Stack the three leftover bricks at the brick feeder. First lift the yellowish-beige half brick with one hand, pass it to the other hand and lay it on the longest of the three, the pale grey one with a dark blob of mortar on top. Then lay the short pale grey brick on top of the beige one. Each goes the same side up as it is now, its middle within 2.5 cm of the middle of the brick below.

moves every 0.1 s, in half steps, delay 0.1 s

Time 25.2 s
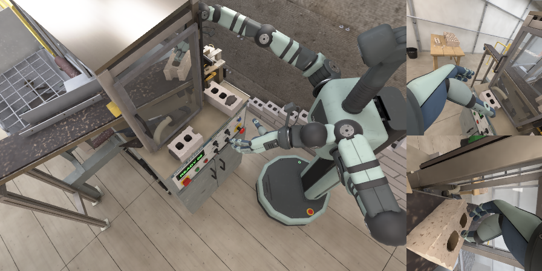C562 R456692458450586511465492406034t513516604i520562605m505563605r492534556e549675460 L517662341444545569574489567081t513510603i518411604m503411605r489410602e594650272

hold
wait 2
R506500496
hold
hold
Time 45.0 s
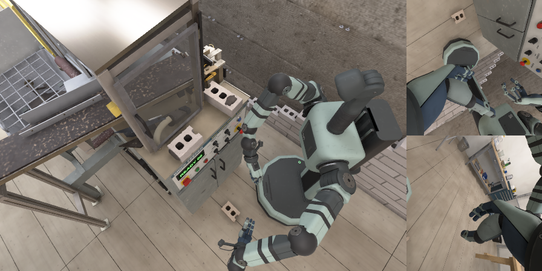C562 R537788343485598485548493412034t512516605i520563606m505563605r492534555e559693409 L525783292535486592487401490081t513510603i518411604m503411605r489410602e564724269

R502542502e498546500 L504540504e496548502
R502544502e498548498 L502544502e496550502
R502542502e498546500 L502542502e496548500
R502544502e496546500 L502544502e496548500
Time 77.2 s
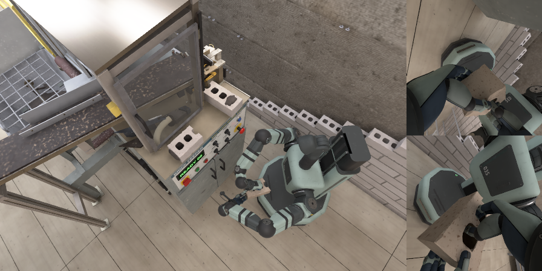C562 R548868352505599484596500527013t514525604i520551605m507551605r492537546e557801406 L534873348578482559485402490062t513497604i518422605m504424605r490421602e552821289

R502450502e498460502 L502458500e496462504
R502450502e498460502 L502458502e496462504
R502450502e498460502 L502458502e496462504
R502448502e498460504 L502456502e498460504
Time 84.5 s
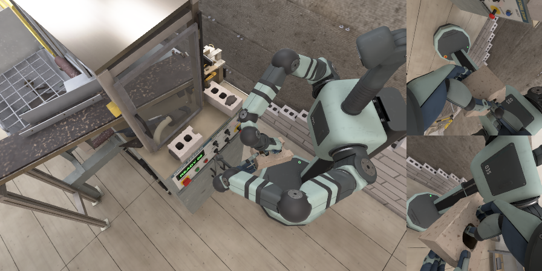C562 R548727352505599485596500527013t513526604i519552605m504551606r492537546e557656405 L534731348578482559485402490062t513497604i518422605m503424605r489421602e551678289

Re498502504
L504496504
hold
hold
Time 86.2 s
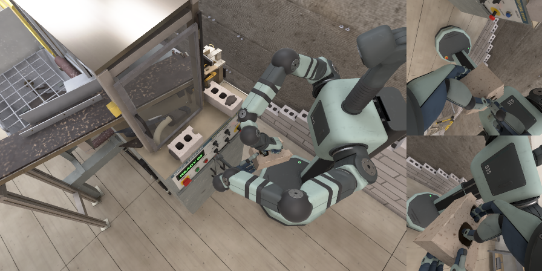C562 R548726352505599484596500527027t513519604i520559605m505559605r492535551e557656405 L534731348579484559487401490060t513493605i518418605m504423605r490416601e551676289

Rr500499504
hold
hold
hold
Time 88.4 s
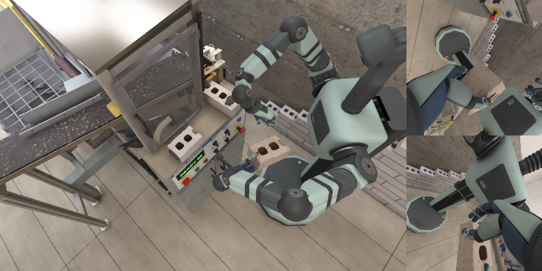C562 R542717385500599487599498486026t513520604i520559605m505559605r492534555e567642432 L534731348579484559487401491058t515492605i517418604m503425605r490416601e551676289

R497506570502538498500e522490545
R497506566502538498500e520492541
R494506564502538498500e520494539 Lt498474495i500524500r499513502
R496506562502538498500e520498539
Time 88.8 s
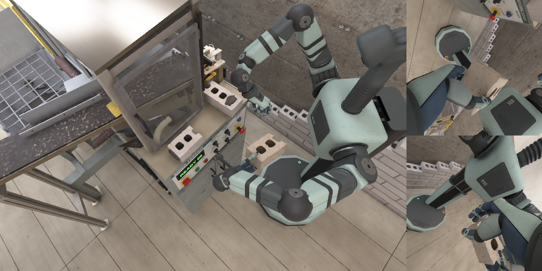C562 R541719399499599488591496459026t513520604i520559605m505559605r492534555e573640442 L534731348579484559486401491056t516492605i517420604m504427604r490416601e551676289

R496506564502538498500 L502494508504498496500t497474496m501506500
R497508566502540498500 L497492518504494496500t496474496i501525501r500512502
R495508566502538496500 L491492530504492498500
R495510570504538496500 L487492539504490498500i501526500
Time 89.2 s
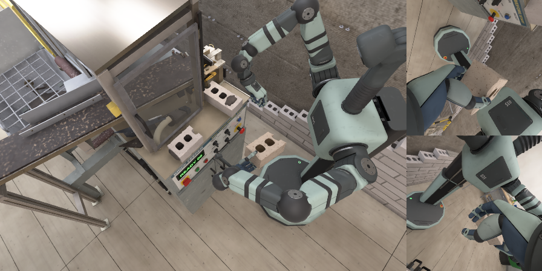C562 R539721413498599490575495434026t513520604i520559605m505559605r492534555e578640450 L532731351577483562487401490057t514492605i517419604m504426605r490415602e551679289

R493512574504538496500 L484488549504486496500
R493512576504538496500 L478486557504482496500
R493512580502538496500 L475488567504478496500
R493512582504538498500 L471490575506476498500
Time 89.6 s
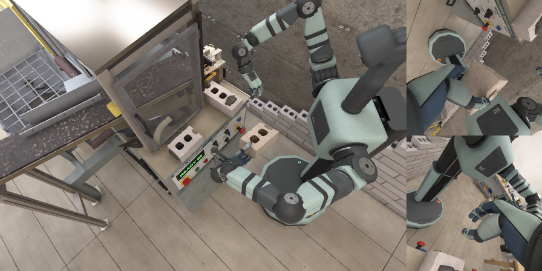C562 R537724427499600492557494418026t513520604i520559605m505559605r492534555e581640456 L528730361570482569487402488057t513492605i517419604m504426605r490415602e549684288

R495510580504538498500 L469490579506476498500
R497508576504538500500 L467488581506474496500
R499508570504538500500 L469488581506472496500
R500504564504538502500 L469486581506472498500
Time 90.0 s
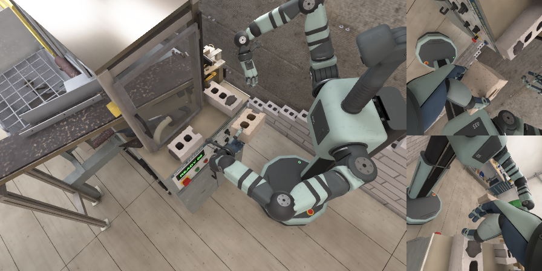C562 R535727446499600495528495404026t513520604i520559605m505559605r492534555e587642464 L519729381554481582489402484057t513492605i517419604m504426605r490415602e545696292

R504500558504538504500 L469486581506472498500
R506498552504538504500 L469486583508470498500
R506498546504538504500e512494500 L469486581508468498500
R508496544502538504500e499490484 L469484579508468498500
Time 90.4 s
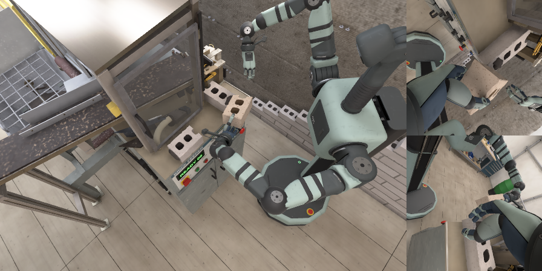C562 R535727458496600498500498400026t513520604i520559605m505559605r492534555e593642467 L510729398535479591492402481056t513492605i517420604m504426605r490415602e542702299

R508494540502538506500e495490480 L469486577508468498500
R507494536502538506500e497492482 L467488573508470498500
R509494534502538506500e497492484 L467492565508478500500r499512502
R511494534502536504500e498492488 L466496557508486500500
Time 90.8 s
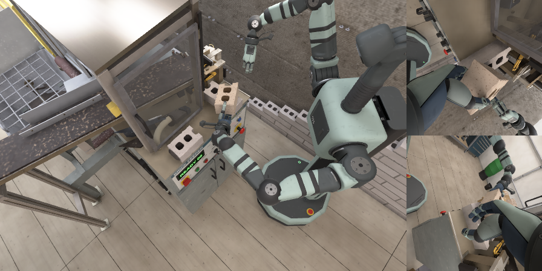C562 R536727466493600501475499403026t513520604i520559605m505559605r492534555e593640463 L503728412518477596494403478056t513492605i518420604m504426605r490415602e540706305

R509494530502532504500e498496492 L470500543
R507494524502528504500e498498494 L473498533
R507494518500522504500e496500496 L479498523
R506494512500516504500 L487496515
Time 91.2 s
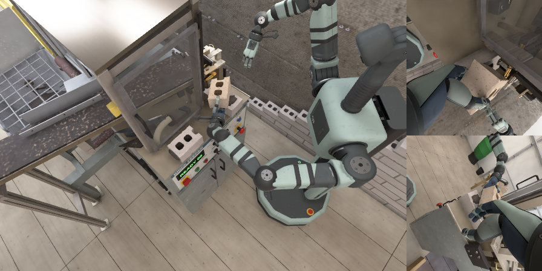C562 R537726473491600504454499411026t513520604i520559605m505559605r492534555e594638460 L495730421514476596495403477056t513492605i518420604m504426605r490415602e539707317

R506496506 L496496506504498502500
hold
R506498496
L504490498506500500500
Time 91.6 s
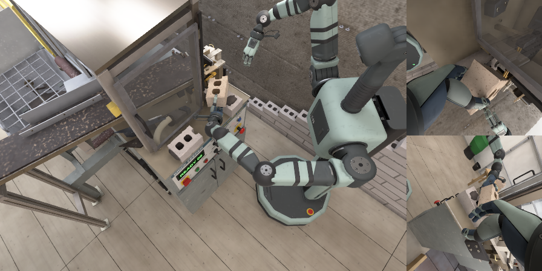C562 R537726474490599504450498414026t513520604i520559605m505559605r492534555e595638460 L494731423513476596496403477056t513492605i518420604m504426605r490415602e539707321

L504490498508500500500
hold
hold
hold
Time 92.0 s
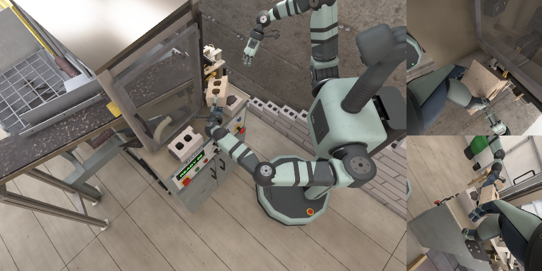C562 R537726474490599504450498414026t513520604i520559605m505559605r492534555e594638460 L494731423513475596496403476056t513492605i518420604m504426605r490415602e539707321

hold
R506496496 L506490498
R506496492 L508490496
L508490496
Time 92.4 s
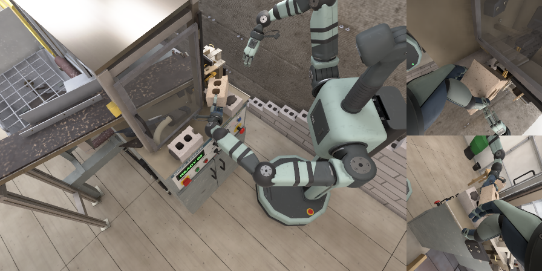C562 R537726474490599504450498414026t513520604i520559605m505559605r492534555e595637460 L494730423513475596496403476056t513492605i517420604m504426605r490415602e539707321

L506490496506500500500t499474495m499506499r499511501
hold
hold
L504494500506502502500
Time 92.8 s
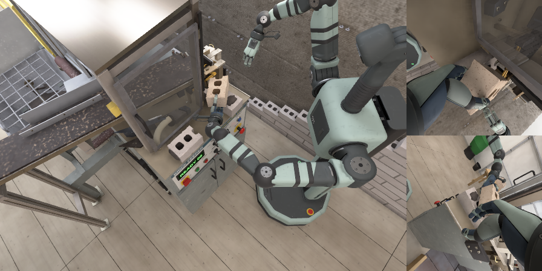C562 R537726473490599504450498414026t513520604i520559605m505559605r492534555e595637459 L494730423513475596496403475056t513491605i517420604m503426604r490415602e539707320

L502494500506506502500
L500494500508508504500
L498494502508508504500
L498498502508510504500
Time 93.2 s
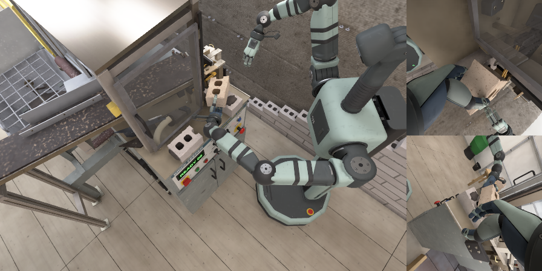C562 R537726473490599504450498414026t513520604i520559605m505559605r492534555e595637460 L493731423518474595497404474056t513491605i517420604m503426604r489415602e539707324

L496498502508512506500
L496498502508512506500
L496498502508512506500
L496500500508512504500
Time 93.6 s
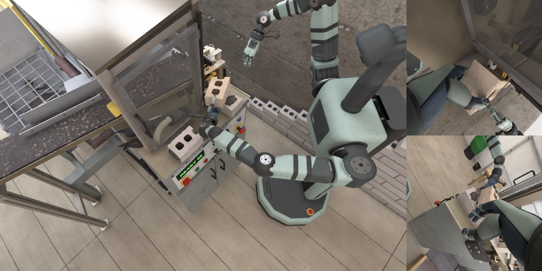C562 R537726473490599504450498414026t513520604i520559605m505559605r492534555e595637459 L491732424528472592498404472056t513491605i517420604m503426604r489415602e539706332

L500500500508510504500
L504506500
L506510498506502500500
L508508496
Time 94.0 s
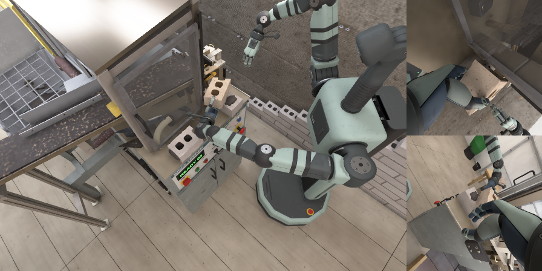C562 R537726473490599504450498414026t513520604i520559605m505559605r492534555e595637459 L490735424533471590499405470056t512492605i517420604m503427604r489415602e541708340

L508506496
R504498496 Li501527500r500512502
L508500498
hold
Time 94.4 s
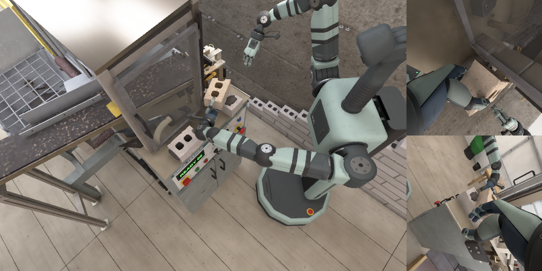C562 R537726473490599504450498414026t513520604i520559605m505559605r492534555e594637459 L490736424533470589498405469056t512493604i518421605m503428604r489417602e541710341

hold
L506500496496500502500t500479498i500518501m500503501r500507501
Lt500493500i500506501m500501500r500502500
Lt500499500i500499500m500499500r500499500
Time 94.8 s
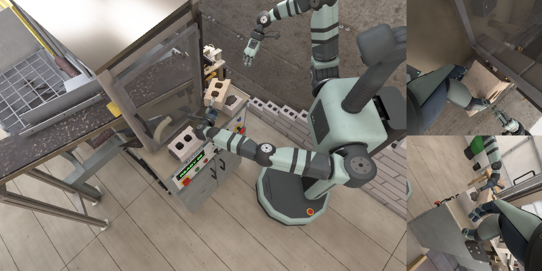C562 R537726473490599504450498414026t513520604i520559605m505559605r492534555e594637459 L490736424533472590499404470057t513494604i518422605m503428605r489417602e541709341

L506498496t500499500r500498500
Lt499499500i500499500m500499500
Lt499500500m500499499r500498500
Lt499502500i500498500m500496499r500497500
Lt499507500i500496500m500492500r500496500
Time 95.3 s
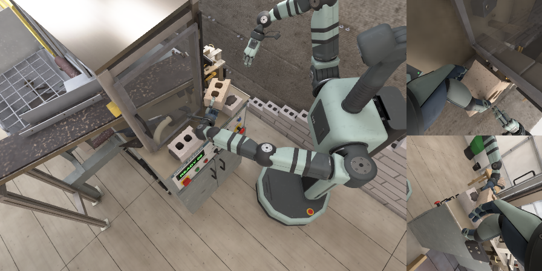C562 R537726473490599504450498414026t513520604i520559605m505559605r492534555e594637460 L491736424533472590499405470063t513497604i518418605m503426604r490415602e541709341

Lt500511500i500493500m500488501r500495500
Lt500510500i500494500m500489501r500494499
Lt501508498m500491500
Lt500504499
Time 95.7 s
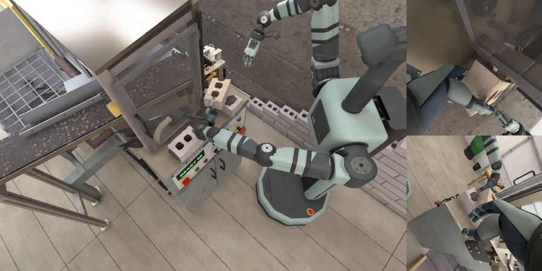C562 R537726473490599504450498414026t513520604i520559605m505559605r492534555e594637460 L491736424533472590499404470081t512508604i518411604m503414605r490409602e541709341

L506498498m500498500r500501500
hold
Lr500502500
hold
Lr500502501
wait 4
L506498498
hold
Lr499501500
hold
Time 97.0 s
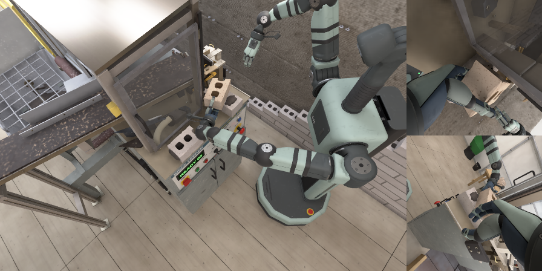C562 R537726473490599504450498414026t513520604i520559605m505559605r492534555e594637460 L491737424533472590499404471081t512511603i518411604m503410605r490410602e541709341

hold
L508504492
L507508484
L505506468
L504500452r501500500
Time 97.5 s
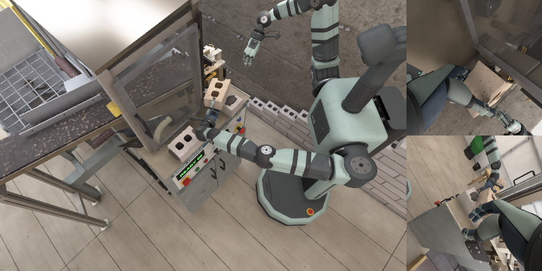C562 R537726473490599504450498414026t513520604i520559605m505559605r492534555e594637460 L491738422533472590499404470081t512511603i518411604m503410605r489411602e541710339

L502490442502498500500r501499500
L496480442500494500500
L487464464500490500500
L480450491500486500500
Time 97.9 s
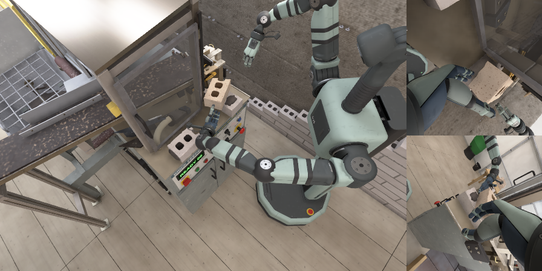C562 R537726473490599504450498414026t513520604i520559605m505559605r492534555e594637460 L489734411529471591500405470081t512511603i518411604m503410605r490410602e539707324

L482452509500488500500
L488462512500490500500
L499478514500494500500
L505490514
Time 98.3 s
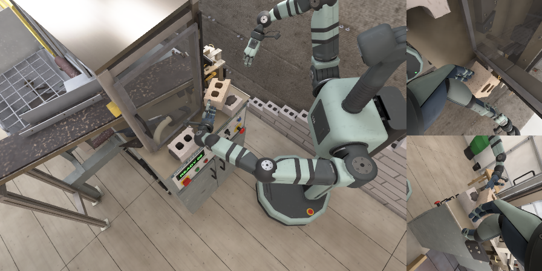C562 R537726473490599504450498414026t513520604i520559605m505559605r492534555e594637460 L486727414523471593502405470081t512511603i518411604m503410605r490410602e539704324

L509498514
L513498518
L515496523
L515496525
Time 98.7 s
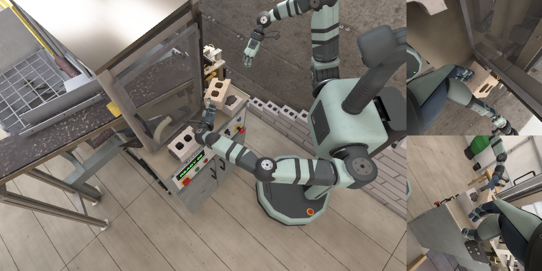C562 R537726472490599504450498414026t513520604i520559605m505559605r492534555e594637460 L486727416522472593502404471081t512511603i518411604m504411605r490410602e539704326

L513496522502500500500m500499501
L513496516m500499501
hold
L508498504m500499500
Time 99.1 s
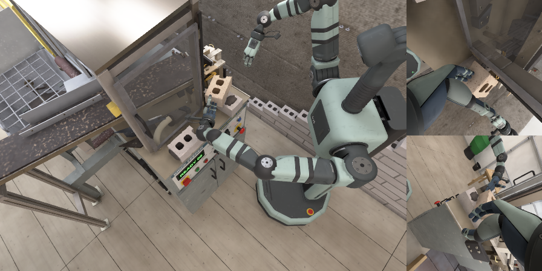C562 R537726473490599504450498414026t513520604i520559605m505559605r492534555e594637460 L487726419522472594502404471081t512511603i518411604m504410605r490410602e539704327

hold
hold
R497498482t499497500i500502500m500502500e477498483 L504498494
R489500464t499496500i500504500m500504500e463494465 L501498480m499500500
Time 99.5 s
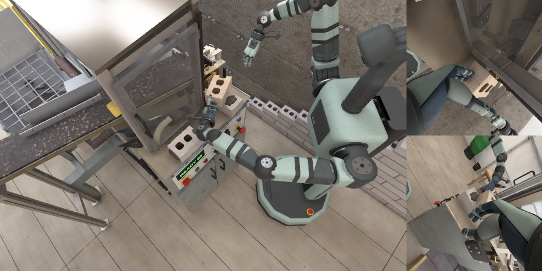C562 R537726472490599504450498414027t513520604i520559605m505559605r492534555e593637458 L487726419522472593502404471081t512511603i518411604m504410605r490410602e539704327

R480500445502502498500m500503500e452494452 L502498460
R475498431e448496440 L508500440502498500500
R471496415e439500422 L523498425
R466496407e445504420 L537498417500496500500
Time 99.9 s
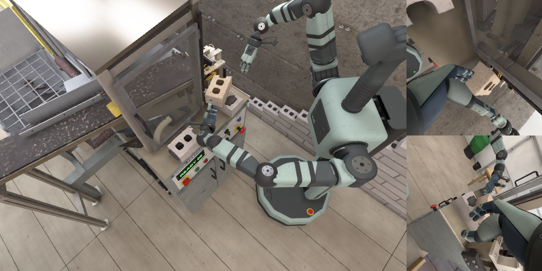C562 R531726459491599505449500414033t512517604i520563605m505562605r492534555e583636445 L489726408521471593502405470081t512511603i518411604m503410605r490410602e539705314

R462492403e465502427 L549496410500494500500e524520387
R462486405498502500500 L556496406498492500500e536522385
R460482407 L558498406498490502500
R454478410498504500500 L560498406500490500500
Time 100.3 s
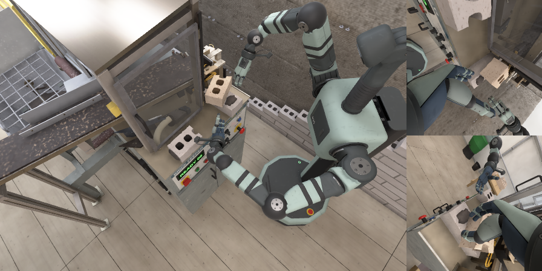C562 R523723439492600505448500415034t512516604i520563605m505562605r492534555e579636430 L499726388514472595505404471081t512511603i518411604m503410605r490410602e547709288

R449478412 L560498406502490500500
R445480416500504502500 L560500408502488500500
R439484420500506502500 L561502410502486500500
R433490425500508504500 L563500410500486500500
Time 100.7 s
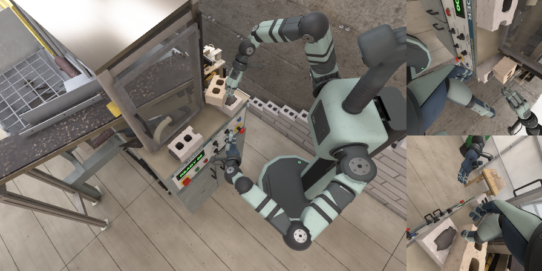C562 R510719420492600505445500416034t512516604i520563605m505562605r492534555e577637419 L511726368505471595507405470081t512511603i518411604m503410605r490410602e563711267

R429500429500510504500 L563498411500486500500
R425512433500510504500 L561498412500486500500
R422522439502510504500e457530488 L557498418500486500500
R420530443502510504500e454532496 L551498426500488500500
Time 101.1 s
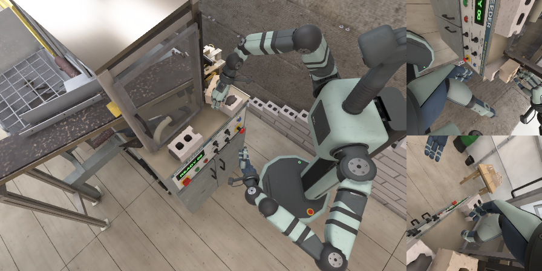C562 R494721405490599507439499421034t512516604i520563605m505562605r492534555e570642413 L523726349494471595510405472081t512511603i518411604m503410605r490410602e585708253

R424534445502510504500e450536500 L542498440500490500500
R424538445502510502500e448544498 L532498455498492500500
R424538443500510502500 L519498475
R426536441500508504500
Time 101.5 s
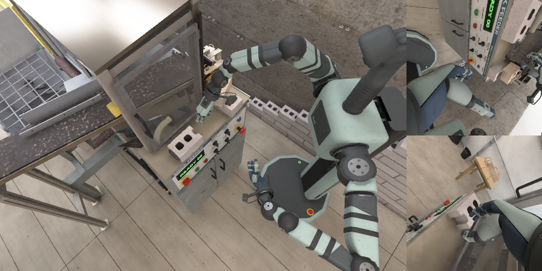C562 R477729393490599508433500425034t512516604i520563605m505562605r492534555e559651412 L530726339488472595512404473081t512511603i518411604m503410605r490410602e599705249

R430534439500506504500 L500500500500500502500
R436532440500506502500
R444526448500506502500
R454520456500504502500 L504498504500500500500
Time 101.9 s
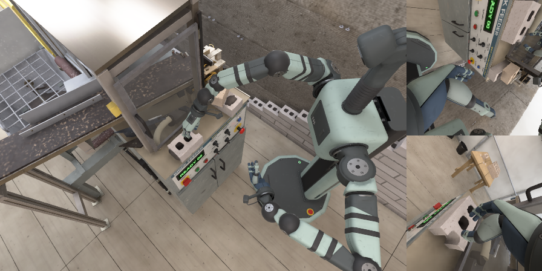C562 R463736380490599509430499429034t512516604i520563605m505562605r492534555e549665409 L529726338488471595513405473081t512511603i518411604m503410605r490410602e600705249

R467514465
R475510477500502502500
R488506488
hold
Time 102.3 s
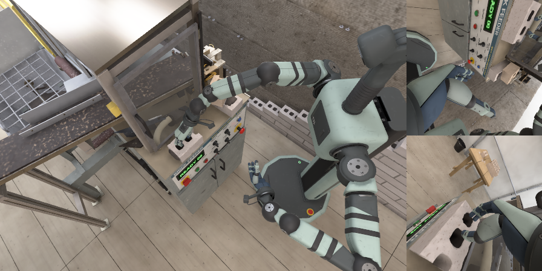C562 R456739374489599509429499430034t512516604i520563605m505562605r492534555e545674408 L529726339488471595513405473081t512511603i518411604m503410605r490410602e600705249

hold
hold
hold
L502498502
R502500504 L500498504
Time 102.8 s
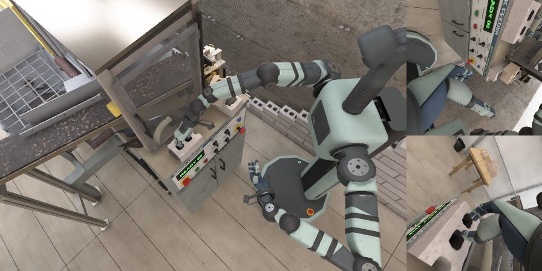C562 R456739374489599510429499430034t512516604i520563605m505562605r492534555e545674407 L530726339488471595513405473081t512511603i518411604m503410605r490410602e600705249

R500500508 L498500504
R500500508
hold
L502498504
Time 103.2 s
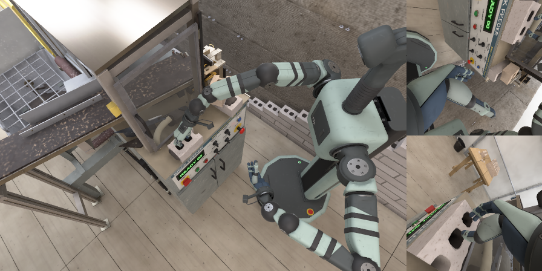C562 R456739375489599510429499430034t512516604i520563605m505562605r492534555e544675408 L529726339488471595513405473081t512511603i518411604m503410605r490410602e599705249

hold
Rt500501500m500499500
R504506504
R502516506t501509499i500496500m500496499r500500499
R502530508t500501500i500498500m500499500r500499500
R500538508t500505500i500497500m500497500r500499500
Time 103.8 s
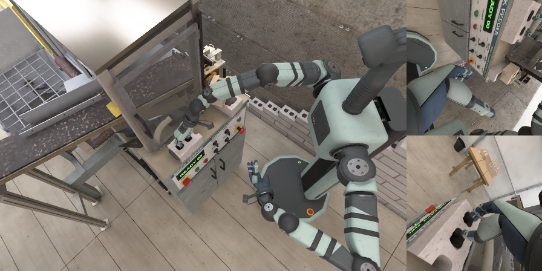C562 R456741375489599510429499430027t513521604i520561605m505560605r492534555e544676408 L529726339488471595513405473081t512511603i518411604m503410605r490410602e599705249

R502542506t500497501i501500500m500501501r500500501
R502536504i501500500
R502526504i500501500m500501500
R504518502
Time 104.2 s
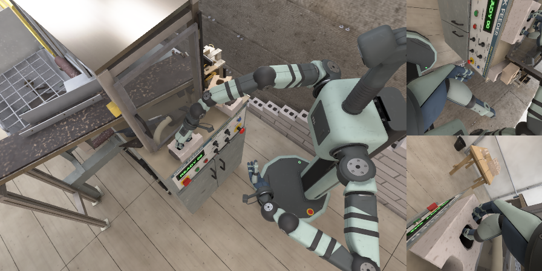C562 R455749376489599510429499430028t513519605i520560605m505560606r492534556e542680408 L529726339488471595513405473081t512511603i518411604m503410605r490410602e599705249

R504512502
hold
R504500500500500500500
hold
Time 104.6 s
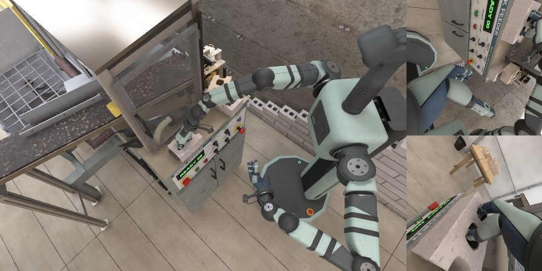C562 R455752376489599509429499430029t513519605i519561605m505560605r492534556e542681408 L529726339488471595513405473081t512511603i518411604m503410605r490410602e599705249

Rt500502500m500499500
Rt500505500i501497500m500496500
Rt500506500i500496500m500495500
Rt500506500i500496500m500495500
R506500502t500505500i500495500m500495500
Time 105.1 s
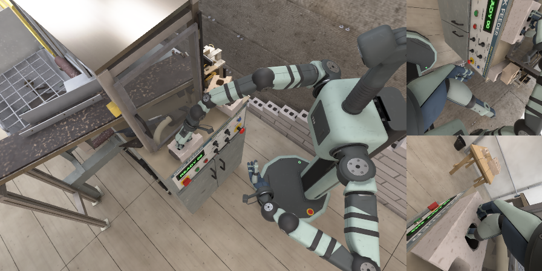C562 R455752376489599509428499430020t513524605i519558605m505556605r492534556e542681408 L529726339488471595513405473081t512511603i518411604m503410605r490410602e599705249

Rt500505500m500495500
Rt500500499i501495500m500499500
Ri501495500m500500499
Ri501495500
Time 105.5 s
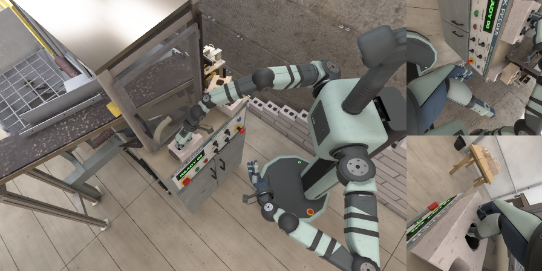C562 R455752376489599509428499430018t513525605i520554606m505555606r492534556e542681408 L529726339488471595513405473081t512511603i518411604m503410605r490410602e599705249

Rt500502499i500498499m500498499
Rt501514496i499493497m500493497r500500498
Rt502525491i498488495m499488495
Rt503529487i498485494m499485493r500500497
Ri498485494
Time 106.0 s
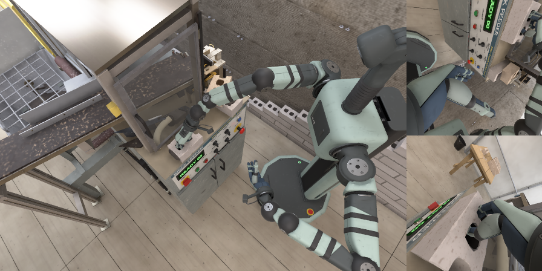C562 R455752376489599509428499430013t513528604i519553605m505554605r492534553e542681408 L529726339488471595513405473081t512511603i518411604m503410605r490410602e599705249

Rr500500498
Rr500500498
Rr500500498
hold
Rr500500498
hold
hold
Rr500501498
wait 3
